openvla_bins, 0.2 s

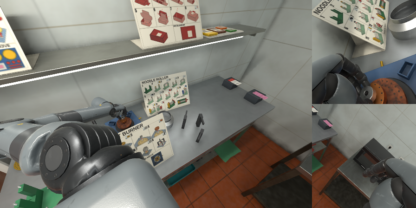R 567 191 62, 0 73 68, 81 -40 43, 96, tips 17 -13 122, 29 106 123, 6 107 125, -18 107 121. L -243 91 853, -2 73 68, -53 57 -63, 17, tips 16 -31 123, 25 -67 125, 6 -62 124, -13 -42 56. Base. Head 54 43. Camera 768, 0 -73 -68

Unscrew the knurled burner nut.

128 128 128 128 128 128 255 128 128 128 128 128 128 128 128 128 128 128 128 127 128 127 128 131 131 9 123 152 138 129 115 133 128 117 133 128 128 128 128 128 128 128 128
